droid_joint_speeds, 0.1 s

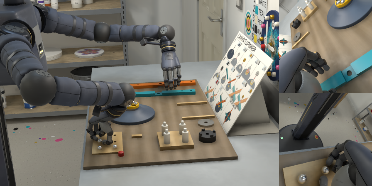R joints 70 70 -94 111 113 -76 -103, 332 -278 863, 0 0 -100, -72 70 0, 13, tips 17 27 106, 17 67 107, 7 44 74, -10 40 66, -21 39 59. L joints 64 30 -61 66 96 -76 -67, 608 141 907, 4 0 -100, 4 100 0, 40, tips 15 -19 124, 21 -74 126, 4 -74 125, -12 -75 122, -27 -77 109. Torso joints 709. Base. Camera 408 -1687 1569, 4 93 -35, 100 -6 -4

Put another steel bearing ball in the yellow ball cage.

[0.00, 0.00, 0.00, 0.00, 0.00, 0.00, 0.00, 0.88, 0.007, 0.026, 0.000, 0.003, -0.021, 0.004, 0.000, 0.000, 0.000, 0.000, 0.000, 0.000, 0.000, 0.000, 0.000, 0.00, 0.00, 0.00, 0.00, 0.00, 0.00, 0.00, 0.58, 0.000, 0.000, 0.000, 0.000, 0.000, 0.000, 0.000, 0.000, 0.000, 0.000, 0.000, 0.000, 0.000, 0.000, 0.000, 0.000, 0.000, 0.000, 0.00]
